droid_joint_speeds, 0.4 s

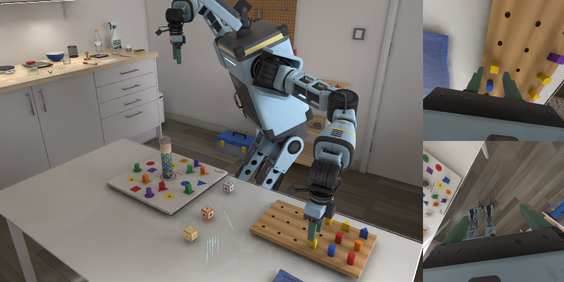R joints 1 136 44 122 -47 79 -127, 361 -237 425, 0 0 -100, 0 -100 0, 110. L joints 129 118 -123 71 89 -70 -95, 114 779 78, 2 -1 -100, -77 -64 0, 42. Torso joints 447. Base. Camera 615 1527 778, -21 -88 -42, -97 24 -1

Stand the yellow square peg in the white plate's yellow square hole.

[0.00, 0.00, 0.00, 0.00, 0.00, 0.00, 0.00, 0.00, 0.05, -0.01, -0.13, -0.05, 0.02, 0.08, -0.03, 0.62, 0.000, 0.000, 0.000, 0.000]
